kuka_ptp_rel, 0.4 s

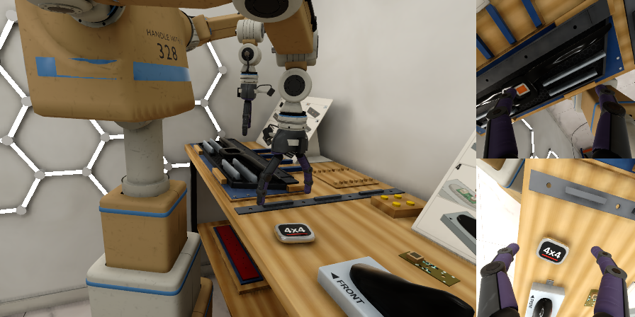R joints 92 4 -111 86 -69 3 134, 379 -96 86, 0 0 -100, 79 62 0, 120, tips 0 -69 146, 0 68 147. L joints 112 39 -115 142 -70 2 -81, 255 258 171, 0 0 -100, 0 -100 0, 126, tips 0 75 146, 0 -74 147. Torso joints 613. Base. Camera 332 -682 328, -11 96 -27, 99 12 3

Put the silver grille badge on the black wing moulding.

R: PTP_REL {A1 -0.01, A2 -0.01, A3 -0.01, A4 -0.05, A5 0.01, A6 0.02, A7 -0.03}
R: GRIP(120.3)
SET_base({forward -1.1, left -0.7, turn_left -3.93})
